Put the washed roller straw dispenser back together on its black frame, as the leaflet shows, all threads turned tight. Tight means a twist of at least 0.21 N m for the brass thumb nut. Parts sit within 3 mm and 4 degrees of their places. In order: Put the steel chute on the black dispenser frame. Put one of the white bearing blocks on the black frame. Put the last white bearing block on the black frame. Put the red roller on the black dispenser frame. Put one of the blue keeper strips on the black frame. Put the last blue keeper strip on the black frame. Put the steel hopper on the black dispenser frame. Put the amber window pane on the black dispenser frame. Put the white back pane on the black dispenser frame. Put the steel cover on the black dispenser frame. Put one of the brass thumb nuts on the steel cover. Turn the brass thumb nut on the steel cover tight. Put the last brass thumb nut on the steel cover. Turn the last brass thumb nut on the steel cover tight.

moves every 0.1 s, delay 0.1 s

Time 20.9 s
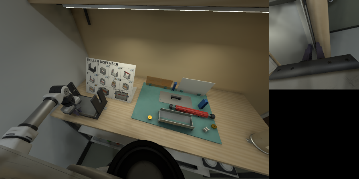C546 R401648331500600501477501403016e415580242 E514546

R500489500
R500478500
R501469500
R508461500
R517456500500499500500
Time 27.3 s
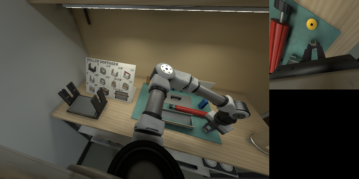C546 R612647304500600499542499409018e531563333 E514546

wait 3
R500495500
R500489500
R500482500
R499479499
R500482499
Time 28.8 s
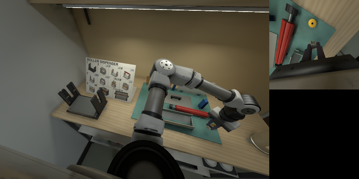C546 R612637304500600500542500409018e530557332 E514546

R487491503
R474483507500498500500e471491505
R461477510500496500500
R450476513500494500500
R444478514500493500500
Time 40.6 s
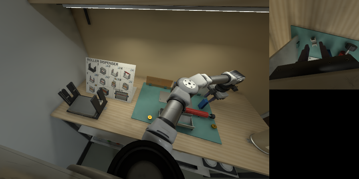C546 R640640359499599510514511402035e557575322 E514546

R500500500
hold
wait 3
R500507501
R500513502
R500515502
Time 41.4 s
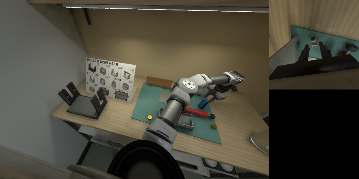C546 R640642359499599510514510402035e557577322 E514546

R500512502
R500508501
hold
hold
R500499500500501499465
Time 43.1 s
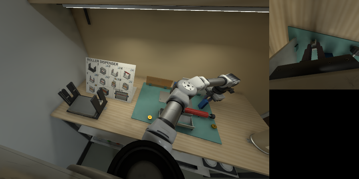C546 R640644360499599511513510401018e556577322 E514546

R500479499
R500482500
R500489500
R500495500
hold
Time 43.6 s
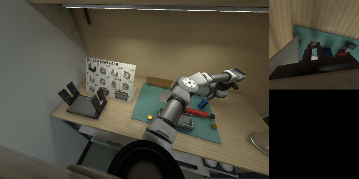C546 R640636360499599510513510401018e556573322 E514546

hold
hold
R500493500
R500485500
R499474501
R495469502500498500500
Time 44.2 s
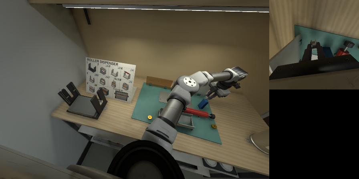C546 R640630360499599511513511401018e556570322 E514546

R483474507500493500500
R468485513500488500500
R454496517500481500500
R445504517499475500500
R440508514499470500500
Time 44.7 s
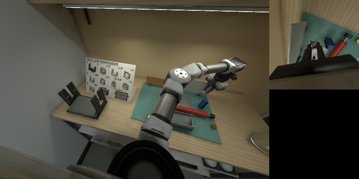C546 R624623365497599511536511407018e538564331 E514546

R439508510499467500500
R440508506500465500500
R442508502500464501500
R444508499499464501500
R446508497499464500500e452500502
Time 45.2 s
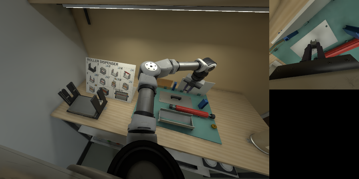C546 R588628368492600506587510452018e509561336 E514546

R446507494499463500500
R445507493500463500500
R445508492500464500500
R444508490499464500500
R442508488499465500500
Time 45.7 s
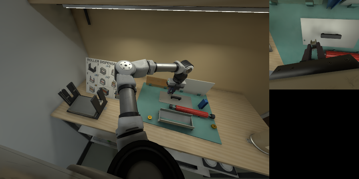C546 R562632364491600500599509512018e481560333 E514546

R441508488500466500500
R441508488500469500500
R443509489499473500500
R452513491499480501500
R464517493499487501500
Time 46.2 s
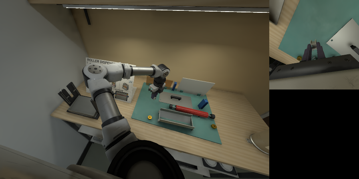C546 R530637357493600494576509564018e455558320 E514546

R480520496500494500500
R492520499500498500500
R498516500
R500511501
hold
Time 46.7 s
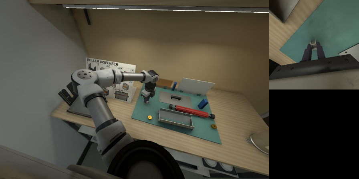C546 R523647356493600493570509570018e452562319 E514546

R500501500
hold
hold
R500500500500500500514
hold
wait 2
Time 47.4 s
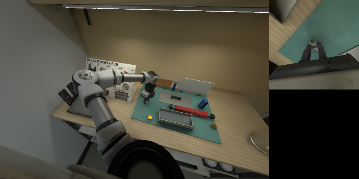C546 R523647356494600493570509570032e452562319 E514546

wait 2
R500499500501500499500
R501497500503500497500
R501496500504500495503
R500496500504500495500
R500498500503500497500
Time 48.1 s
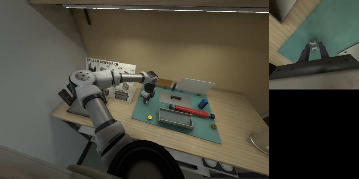C546 R523646356499600498571503571032e448562316 E514546

hold
hold
hold
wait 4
R499503500500500499500
R499505500500500499465
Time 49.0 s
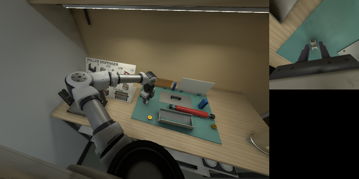C546 R523646356501600499571500571035e447562315 E514546

R499504500
hold
hold
hold
hold
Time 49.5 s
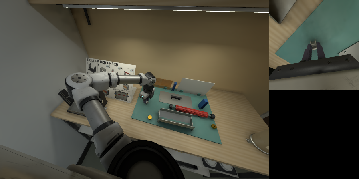C546 R523647356501600499571500571018e447563315 E514546

hold
hold
R500495500
R500489500
R500483500
R501479500
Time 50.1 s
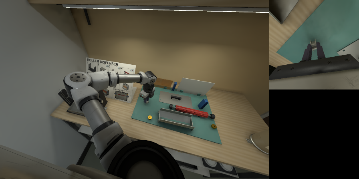C546 R523642356501600500571499571018e447561314 E514546

R500482500
R500488500
R500494500
hold
hold
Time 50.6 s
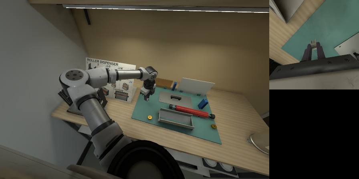C546 R523637356501600500571500571018e447557313 E514546

hold
R496495500500499500500
R491487500500497500500
R481476500500495500500e487491484
R471467501500493500500
R459465501500488500500
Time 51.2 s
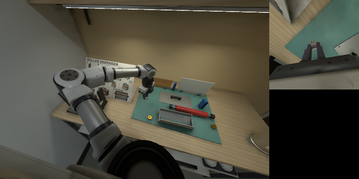C546 R515627356501600500565499576018e441553306 E514546

R450467501500483500500
R445471502500480500500e475493463
R443474502499477500500e476505467
R442476502499475500500e480502467
R442476501500473501500e486493467
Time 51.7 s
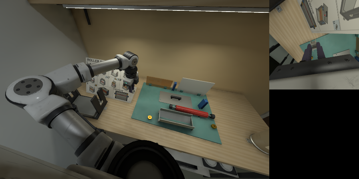C546 R486611357502600500531499595018e429550287 E514546

R442475501500472501500
R442476501499471500500e492491473
R441478502499469500500e491503479
R440482502500468501500e492505482
R439486502500468501500
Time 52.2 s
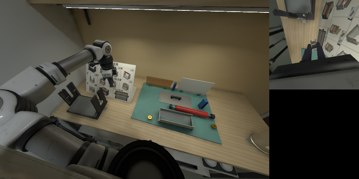C546 R453599357501600500475500597018e424548273 E514546

R438487501500468500500
R438491501500468500500
R438495502500468501500
R437496503500469501500
R437497502500471501500
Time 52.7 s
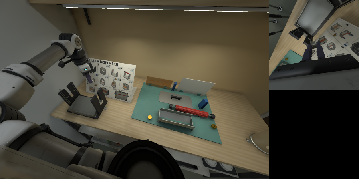C546 R419594358501600501424500565018e424546269 E514546

R437498501500474501500
R438498502500476501500
R442502503500479500500
R448508502500484500500
R462519502500490501500
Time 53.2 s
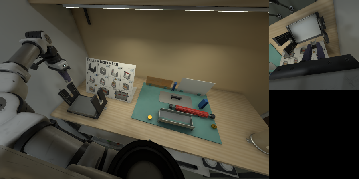C546 R387595358501600501404501528018e425550279 E514546

R478526502500495502500
R490523502500498501500
R497514501
R500507501
R501504500
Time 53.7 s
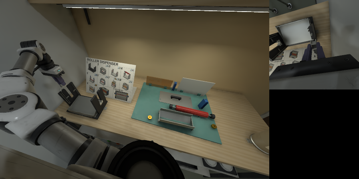C546 R380604359500600501403500523018e424555281 E514546

hold
R500501500
hold
hold
hold
R500500500
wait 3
R500501500
R500503500
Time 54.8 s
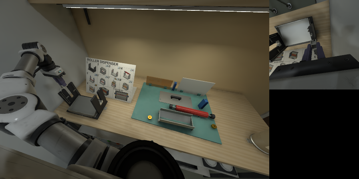C546 R380605359500600501403500523018e424556281 E514546

R500505500
R500505500
R500505500
R500505500
R500504500
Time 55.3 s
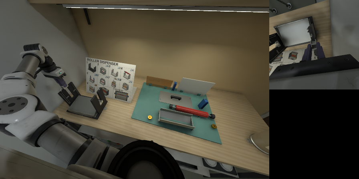C546 R381607359500600501403500523018e424557280 E514546

hold
hold
hold
R500507500
R500515500
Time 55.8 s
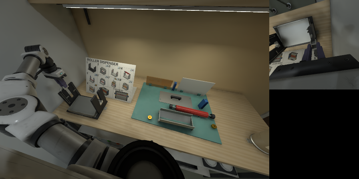C546 R381610359500600501403500523018e423557280 E514546

R500527500
R499536500
R500539500
R500535500
R500525500
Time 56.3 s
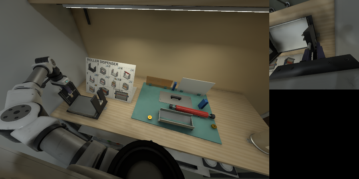C546 R381628359501600501403501523018e421565279 E514546

R500515500
R500507500
hold
hold
R500500500500500500510
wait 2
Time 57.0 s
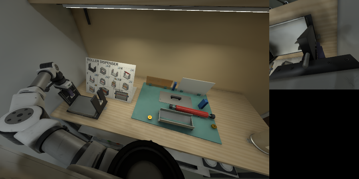C546 R381631359501600501403500523018e421567278 E514546

hold
hold
hold
R500498500
R500493500
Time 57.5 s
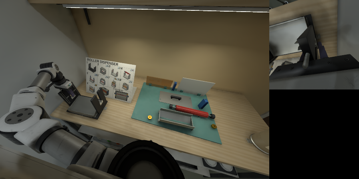C546 R381630359501600501403500523028e421567278 E514546

R500485500
R500476500
R500468500
R500465500
R500464500
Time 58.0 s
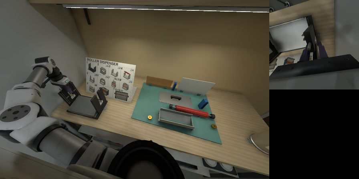C546 R380619359500600501403500523028e422561279 E514546

R501464500
R503465499500501500500
R512467498500504500500
R524470498500509500500
R540482495499515500500
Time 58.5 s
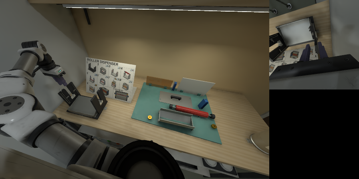C546 R384600358500600501404500528028e424551277 E514546

R553494494500522500500
R560501493500527500500
R562503493500530500503
R562504493500533499500
R561504493499535499505
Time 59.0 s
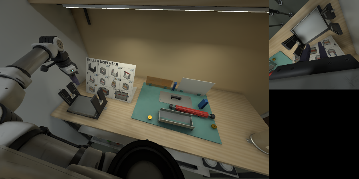C546 R414598355500600501427499568028e423546265 E514546

R559504493499536499500
R557504494500536499500
R555504494500536499500
R553505495500536499504
R551506495500536499500
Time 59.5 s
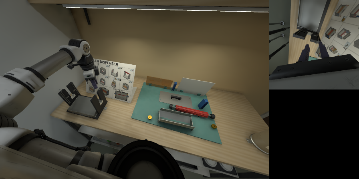C546 R448600351500600500492500600037e422547266 E514546

R549507495500536500500
R548507495500536500500e500512517
R548507494500536499504e502512520
R547508495500536499500e504509522
R547508495500535500500e506508525
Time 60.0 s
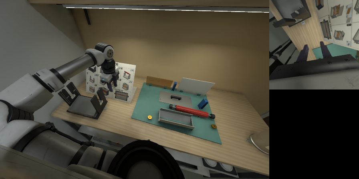C546 R472603349500600500551500586041e423551275 E514546

R547507495500535500500
R546508494499535500505
R545508495500536500500
R546508495500536499500
R546508495500535499500
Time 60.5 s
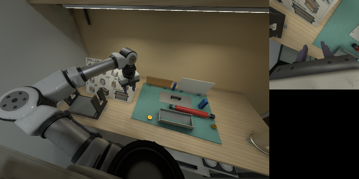C546 R500608346500600500596500528046e429556291 E514546

R546508494500535500504
R547508494500535500500
R548508495500536499500
R548508495500536499500e529512535
R549508494500535500500
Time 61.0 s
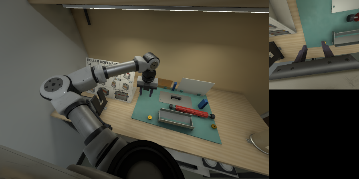C546 R526613343500600500592500461050e442560310 E514546

R550509494500535500500
R551509494500535500503
R553509494500535499500
R555509494500536499500
R558510494500536500500
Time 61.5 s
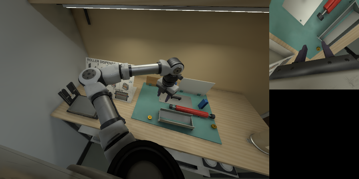C546 R554617340500600500548500412050e465564327 E514546

R560510493500534500503
R561510493500532499500
R560510493500531499500e559513515
R559510493500528499500e557511510
R555512494500523500500e554508505
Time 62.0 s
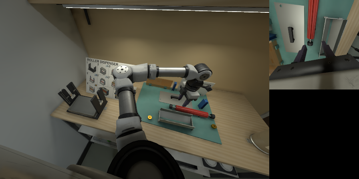C546 R583623337500600499494499400053e497569337 E514546

R543515496501516500500
R530519497501511499500
R516518498
R506514500500502499500
hold
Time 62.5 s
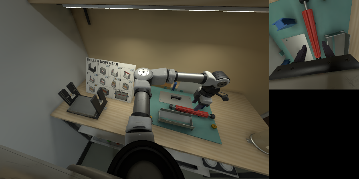C546 R601631335500600500471500404053e511573338 E514546

R500502500
hold
hold
hold
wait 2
R500505500
